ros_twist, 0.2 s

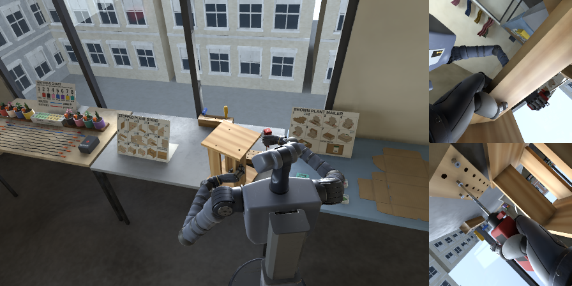R 718 -80 1004, 98 18 -8, -20 94 -28, 0, tips 24 33 125, 21 47 113, 5 33 95, -8 32 95, -26 43 104. L 457 112 1002, 76 -60 25, 62 79 1, 11, tips 16 -33 124, 22 -59 125, 4 -60 125, -13 -60 122, -27 -59 109. Base. Camera -663 231 2225, 74 1 -67, -6 -100 -8

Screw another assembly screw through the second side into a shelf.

right_twist: {linear: {x: -0.001, y: -0.002, z: -0.019}, angular: {x: 0.00, y: 0.00, z: 0.00}}
right_gripper: {position: 0.000}
right_thumb: {thumb_x: 0.000, thumb_y: 0.000, thumb_z: 0.000}
right_index: {index_x: 0.000, index_y: 0.000, index_z: 0.000}
right_middle: {middle_x: 0.000, middle_y: 0.000, middle_z: 0.000}
right_ring: {ring_x: 0.000, ring_y: 0.000, ring_z: 0.000}
right_little: {little_x: 0.000, little_y: 0.000, little_z: 0.000}
left_twist: {linear: {x: 0.000, y: 0.000, z: 0.000}, angular: {x: 0.00, y: 0.00, z: 0.00}}
left_gripper: {position: 0.000}
left_thumb: {thumb_x: 0.000, thumb_y: 0.000, thumb_z: 0.000}
left_index: {index_x: 0.000, index_y: 0.000, index_z: 0.000}
left_middle: {middle_x: 0.000, middle_y: 0.000, middle_z: 0.000}
left_ring: {ring_x: 0.000, ring_y: 0.000, ring_z: 0.000}
left_little: {little_x: 0.000, little_y: 0.000, little_z: 0.000}
cmd_vel: {linear: {x: 0.000, y: 0.000}, angular: {z: 0.00}}
